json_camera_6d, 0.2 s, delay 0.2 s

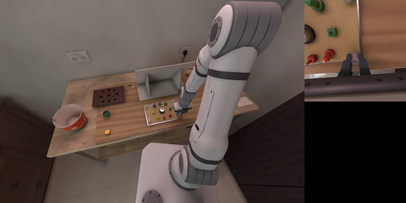R 190 85 770, 0 59 81, 97 -18 13, 15. Base. Head 5 54. Camera 1543, 0 -59 -81
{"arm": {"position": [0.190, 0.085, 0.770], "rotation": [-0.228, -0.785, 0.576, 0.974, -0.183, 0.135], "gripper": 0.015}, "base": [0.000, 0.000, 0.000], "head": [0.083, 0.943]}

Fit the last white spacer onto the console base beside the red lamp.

{"arm": {"position": [0.190, 0.091, 0.779], "rotation": [-0.228, -0.787, 0.573, 0.974, -0.184, 0.134], "gripper": 0.000}, "base": [0.000, 0.000, 0.000], "head": [0.082, 0.943]}
